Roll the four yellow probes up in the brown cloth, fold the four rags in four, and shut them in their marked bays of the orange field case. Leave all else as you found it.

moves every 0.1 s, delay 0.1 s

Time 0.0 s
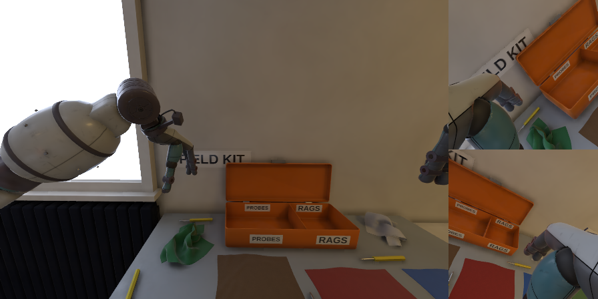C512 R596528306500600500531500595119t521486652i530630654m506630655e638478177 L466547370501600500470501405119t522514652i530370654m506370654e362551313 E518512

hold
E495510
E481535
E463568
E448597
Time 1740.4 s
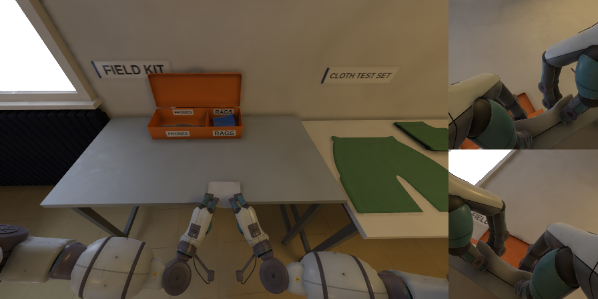C545 R509652326469547583484412545000t522550652i530570653m506570654e639615248 L489653326529547583485588456001t522451652i530429654m505430654e363606271 E500545

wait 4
R500497501498500500500 L500497501498500501500
R500493502496500500500 L500493502496500501500
R500487505494500500500 L500487504494500501500
R501483506491500499500 L500483506491500501500
R501477511488500499500 L500477511488501501500e490478508
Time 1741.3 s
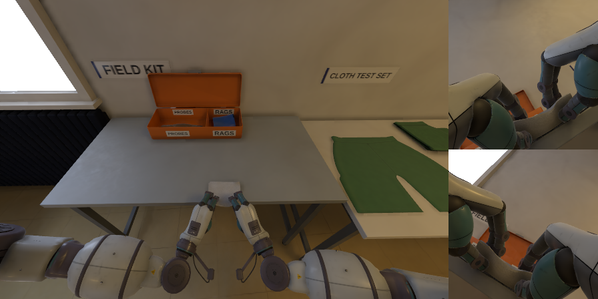C545 R509649327469551580484414549000t522550652i530570653m506570654e640614248 L489651327529551581484586451001t522451652i530429654m505430654e361604271 E500545

R500472516487500499500 L499473516486501501500e489473511
R500470521487500500500 L499471520487500500500e490472513
R500470524488500500500 L500471523488500500500t502481493e492472513
R500471526488500500500 L500471525488500500500e494472514
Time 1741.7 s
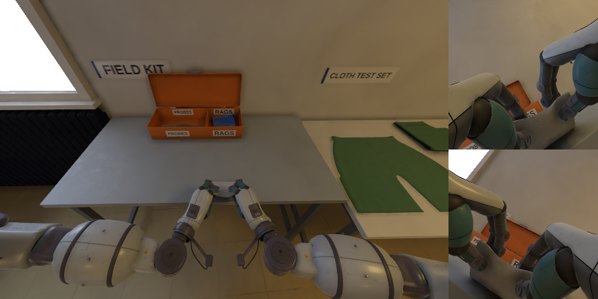C545 R509639333470565570483424563000t522550652i531570653m506570654e643608254 L489641332529565571483576437001t522451652i530429654m505430654e357594275 E500545

R501471527489500500500 L500472526488500500500e495471514
R500473527489500500500 L500473526489500500500i499512495e496472515
R500473528491500500500 L499473528490500500500e497471515
R500477529492500500500 L499476529491500500500e498473514
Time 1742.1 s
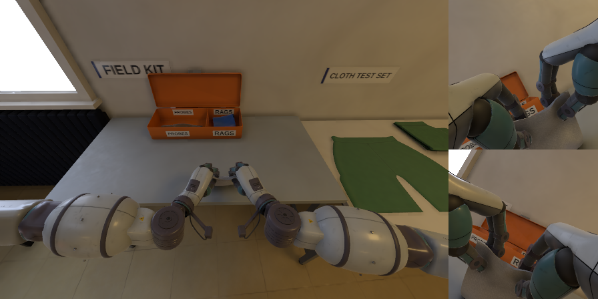C545 R509629343470575559483435574000t522550652i531570653m506570654e644599264 L489630343529575559483565426001t522451652i530429654m505430654e355583281 E500545

R500476531493500500500 L500476530493500500500e500474514
R501478531493500500500 L500478530494500500500e501475513
R501478531493500500500 L500479531494500500500e502476513
R501478531493500500500 L499478531493500500500e502477512
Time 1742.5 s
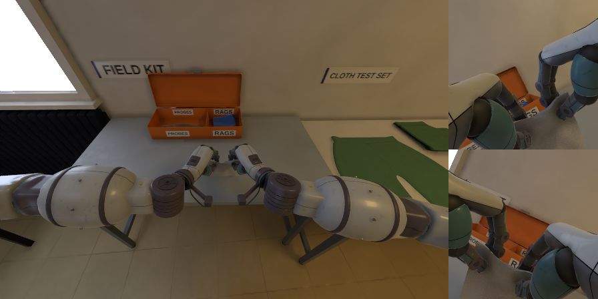C545 R509620355470581550483444581000t522550652i531570653m506570654e643591274 L489621354529581551483556419001t522451652i529429653m505430654e355572287 E500545

R500478531494500500500 L499479531493500500500e503476513
R500480532495500500500 L499480531494500500500e504477512
R500481533496500500500 L499481533496500500500e505479512
R501484534497500500500 L500484534497500500500e506483511
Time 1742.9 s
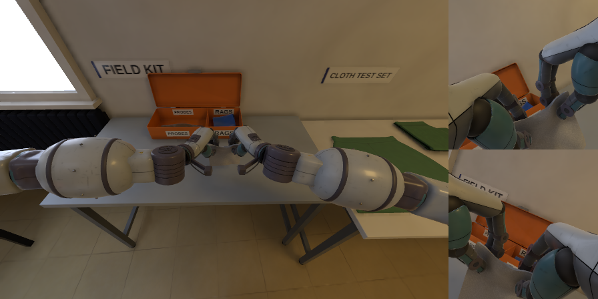C545 R509611367470585543482451585000t522550652i531570653m506570654e641583283 L489612367529586543484549414001t522451652i529429653m505430654e357563292 E500545

R501488534497501500500 L500488534498500500500e507487511
R501487536 L500488535498500500500e508488511
R500490535499500500500 L499490535e508489511
R501488536499500500500 L499489535499500500500e510489512
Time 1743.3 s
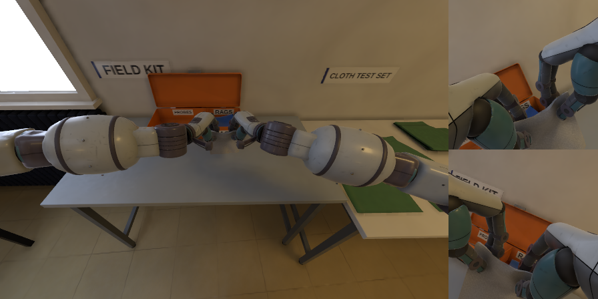C545 R509606381470587539483455588000t522550652i531570653m506570654e637578291 L489607381529587539483545412001t522451652i529429653m505430654e360557297 E500545

R501488535 L499489535499500500500e509490511
R501488535499500500500 L499489534499500500500e511489512
R501489535 L499489535499500500500e511489512
R500491536 L499491535e512490512
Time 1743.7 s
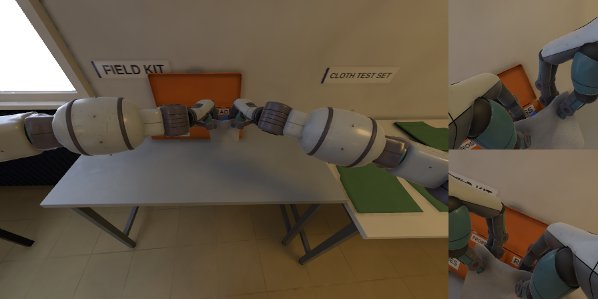C545 R509601395470588537482457588000t522550652i531570653m506570654e633573297 L489602395529588537483543411001t522451652i529429653m505430654e364552302 E500545

R501494536 L499494536e513493512
R501496537 L499497536e514495512
R501500536 L499500537e515498513
R501501536 L499502537e516499513
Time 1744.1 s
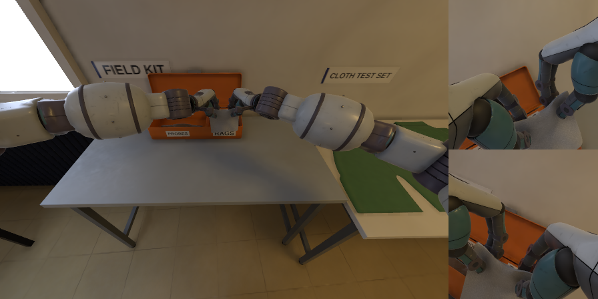C545 R509598410470588537482457589000t522550652i531570653m506570654e628570303 L489599409529588537483542411001t522451652i529429653m505430654e369548307 E500545

R501501536 L499502536e516500513
R501500537 L499500536e516499512
R501502536 L499502536502500500500e518500513
R501501537502501500500 L499501537e519499513
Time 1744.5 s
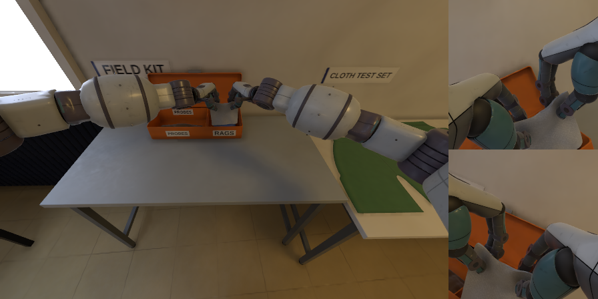C545 R508598424470588536482457589000t522550652i531570653m506570654e621568309 L488599424529588536483542411001t522451652i529429653m505430654e376547312 E500545

R501503536 L499503537e520500513
R501505536503500499500 L499505536502499500500e521502513
R501504537 L498505536
R501506536503501500500 L499506536502499501500
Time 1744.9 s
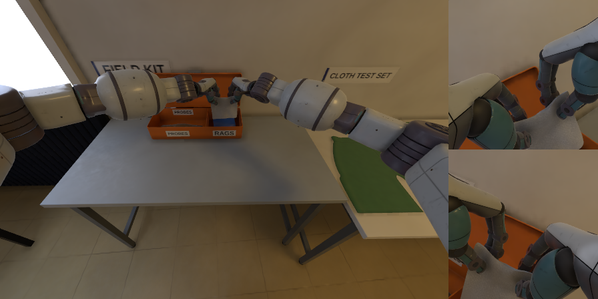C545 R508599439470587538482456588000t522550652i531570653m506570654e613566315 L488600439530588538483544412001t522451652i529429653m505430654e384546318 E500545

R501506536 L498507536502500501500
R502508535503501500500 L499509536503500500500
R501508535503500499500 L499510535503500500500e525507512
R501512530503500499500e477500511 L499512530503499501500e524508511
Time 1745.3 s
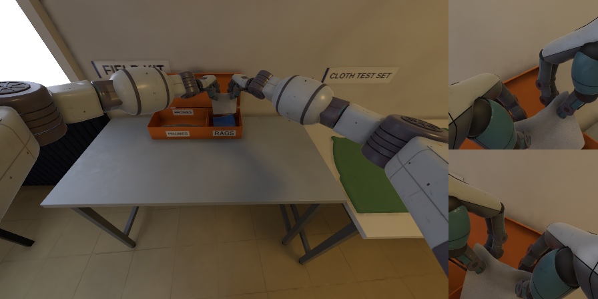C545 R508600454469586540483453587000t522550652i531570653m506570654e603566320 L488601454529587540483546413001t522451652i529429653m505430654e394547323 E500545

R501510525503500500500e480500509 L498510525503499501500e521509508
R502508518503501500500e485502505 L499509518503499500500e515510505
R502507512 L498507512e511508504
L498506506
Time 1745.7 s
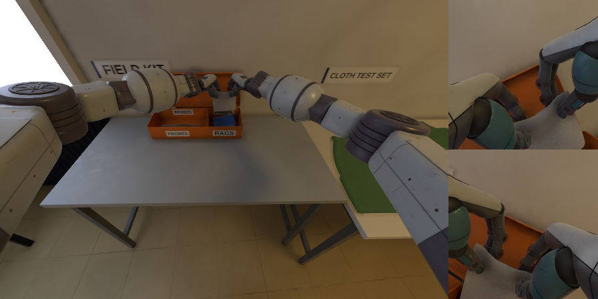C545 R508604465469585543483451585000t522550652i531570653m506570654e595565324 L488605464529585543483549414001t522451652i529429653m505430654e403549326 E500545

R501502502 L498503502501500501500
hold
hold
hold
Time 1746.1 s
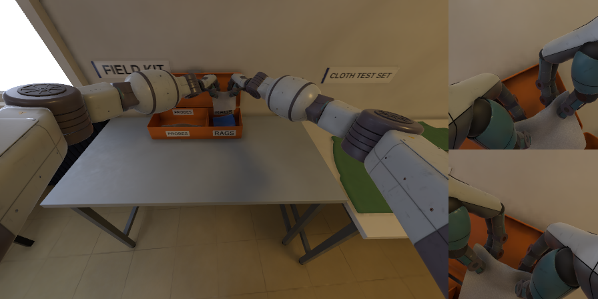C545 R508604466470585544483450585000t522550652i531570653m506570654e593565325 L488605466529585544483550415001t522451652i529429653m505430654e404550327 E500545

hold
hold
hold
hold
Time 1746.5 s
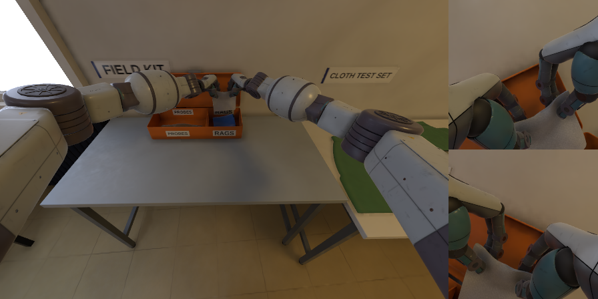C545 R508604466470585544483450585000t522550652i531570653m506570654e593565325 L488605466529585544483550415001t522451652i529429653m505430654e404550327 E500545

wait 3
R502503500 L499503500
R502505500 L499505500
R502507500501500499500 L498507500
R501508500 L498508500
R501508500 L498508500501500500500
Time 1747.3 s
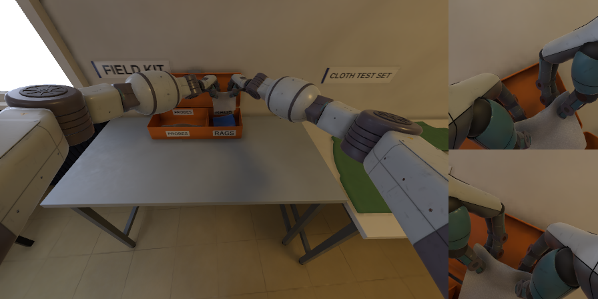C545 R508606467470585544483450585000t522550652i531570653m506570654e593567325 L488607466529585544483550415001t522451652i529429653m505430654e405551327 E500545

R502507501 L498508500
R502508501 L498509500
R501507501501500500500 L498508501
R501508500 L497509501
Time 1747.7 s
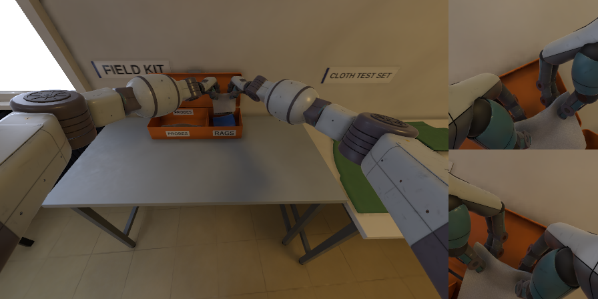C545 R508608467470584544483449584000t522550652i531570653m506570654e592568324 L488609467529584545483551416001t522451652i529429653m505430654e405554327 E500545

R501508500 L497508501
R502508500 L497508500
R502508500500500499500 L498508500
R502508500 L498509499
